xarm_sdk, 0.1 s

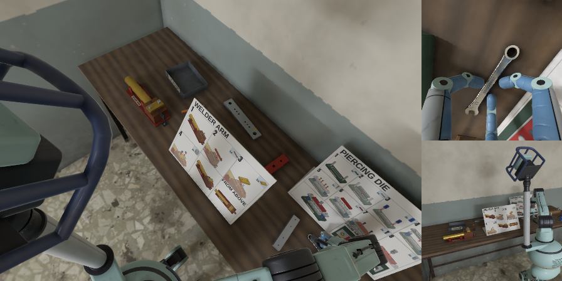R 556 -237 7, 2 0 -100, 100 -5 2, 30, tips 0 -23 133, 20 11 133, -20 11 133. Base. Camera 144 22 930, 32 36 -88, 81 -59 6
arm.set_servo_cartesian([556.4, -236.8, 6.8, 178.8, -0.2, 87.2])
arm.set_gripper_position(177)
arm.move_thumb(0.0, -23.0, 132.9)
arm.move_index(19.7, 11.2, 132.6)
arm.move_middle(-19.7, 11.2, 132.6)
base.move(0.0, 0.0, 0.0)

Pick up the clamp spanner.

arm.set_servo_cartesian([556.3, -236.7, 5.9, 178.8, -0.2, 87.2])
arm.move_index(19.2, 11.5, 132.8)
arm.move_middle(-19.2, 11.6, 132.8)
